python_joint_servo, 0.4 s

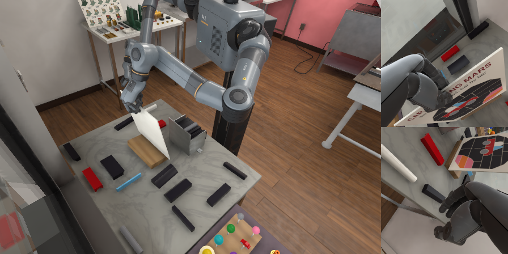R joints 63 89 -108 124 29 -12 -13, 489 -255 158, 53 -20 -82, 1 97 -23, 27, tips 17 25 123, 26 69 125, 6 69 125, -13 40 67. L joints 49 53 -51 122 53 -98 84, 518 116 298, -29 -8 -95, -92 -26 30, 0, tips 17 -37 123, 24 -52 125, 6 -52 124, -14 -43 57. Torso joints 855. Base. Camera 681 800 854, -38 -62 -69, -88 47 6
right.servo_j([1.100, 1.554, -1.877, 2.163, 0.508, -0.206, -0.234])
right.gripper.move(0.027)
right.move_thumb(0.017, 0.025, 0.123)
right.move_index(0.026, 0.069, 0.125)
right.move_middle(0.006, 0.069, 0.125)
right.move_ring(-0.013, 0.040, 0.067)
left.servo_j([0.860, 0.929, -0.895, 2.131, 0.931, -1.709, 1.466])
left.gripper.move(0.000)
left.move_thumb(0.017, -0.037, 0.123)
left.move_index(0.024, -0.052, 0.125)
left.move_middle(0.006, -0.052, 0.124)
left.move_ring(-0.014, -0.043, 0.057)
torso.move(0.855)
base.move(0.000, 0.000, 0.000)

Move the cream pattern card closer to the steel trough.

right.servo_j([1.099, 1.555, -1.876, 2.164, 0.507, -0.206, -0.233])
right.gripper.move(0.028)
right.move_thumb(0.017, 0.024, 0.123)
right.move_index(0.025, 0.069, 0.125)
left.servo_j([0.873, 0.917, -0.898, 2.058, 0.930, -1.679, 1.418])
left.move_thumb(0.022, -0.065, 0.111)
left.move_index(0.023, -0.035, 0.117)
left.move_middle(0.006, -0.042, 0.118)
left.move_ring(-0.013, -0.043, 0.057)
